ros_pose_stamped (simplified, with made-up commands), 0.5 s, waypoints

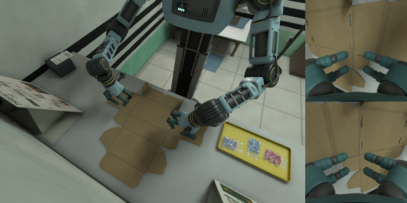R 508 -141 54, -2 38 -93, -1 93 38, 30, tips 19 -23 109, 19 23 109, -19 23 109, -19 -23 109. L 502 138 54, 0 -39 -92, -2 92 -39, 30, tips 19 23 109, 19 -23 109, -19 -23 109, -19 23 109. Base. Camera 793 179 653, -50 -28 -82, -48 88 -1
right_pose: {position: {x: 0.5080, y: -0.1415, z: 0.0544}, orientation: {x: 0.009, y: -0.981, z: -0.192, w: 0.006}}
right_gripper: {position: 0.0298}
right_thumb: {thumb_x: 0.0186, thumb_y: -0.0230, thumb_z: 0.1093}
right_index: {index_x: 0.0186, index_y: 0.0230, index_z: 0.1087}
right_middle: {middle_x: -0.0186, middle_y: 0.0231, middle_z: 0.1087}
right_ring: {ring_x: -0.0186, ring_y: -0.0229, ring_z: 0.1090}
left_pose: {position: {x: 0.5021, y: 0.1380, z: 0.0538}, orientation: {x: 0.008, y: -0.980, z: 0.197, w: 0.004}}
left_gripper: {position: 0.0300}
left_thumb: {thumb_x: 0.0188, thumb_y: 0.0230, thumb_z: 0.1095}
left_index: {index_x: 0.0186, index_y: -0.0232, index_z: 0.1089}
left_middle: {middle_x: -0.0186, middle_y: -0.0232, middle_z: 0.1090}
left_ring: {ring_x: -0.0186, ring_y: 0.0233, ring_z: 0.1093}
base: {forward: 0.0000, left: 0.0000, turn_left: 0.000}

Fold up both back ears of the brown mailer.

right_pose: {position: {x: 0.5582, y: -0.1533, z: -0.0012}, orientation: {x: 0.013, y: -0.981, z: -0.192, w: 0.003}}
right_gripper: {position: 0.0303}
right_thumb: {thumb_x: 0.0186, thumb_y: -0.0231, thumb_z: 0.1085}
right_index: {index_x: 0.0186, index_y: 0.0233, index_z: 0.1088}
right_middle: {middle_x: -0.0186, middle_y: 0.0233, middle_z: 0.1088}
right_ring: {ring_x: -0.0186, ring_y: -0.0234, ring_z: 0.1087}
left_pose: {position: {x: 0.5508, y: 0.1524, z: -0.0018}, orientation: {x: 0.011, y: -0.981, z: 0.192, w: -0.003}}
left_gripper: {position: 0.0301}
left_thumb: {thumb_x: 0.0188, thumb_y: 0.0234, thumb_z: 0.1095}
left_index: {index_x: 0.0186, index_y: -0.0227, index_z: 0.1091}
left_middle: {middle_x: -0.0186, middle_y: -0.0227, middle_z: 0.1091}
left_ring: {ring_x: -0.0186, ring_y: 0.0231, ring_z: 0.1096}
base: {forward: -0.0001, left: 0.0000, turn_left: 0.000}
